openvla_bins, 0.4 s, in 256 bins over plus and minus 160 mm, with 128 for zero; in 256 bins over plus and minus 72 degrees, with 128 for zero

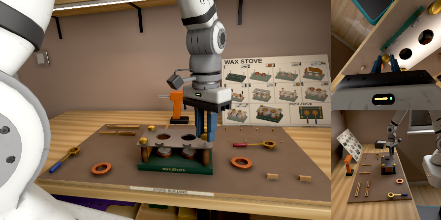R 100 61 493, 6 95 30, -61 -20 77, 24. Base. Camera 329, -6 -95 -30

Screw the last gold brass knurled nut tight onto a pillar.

127 131 129 128 129 127 0 128 128 128
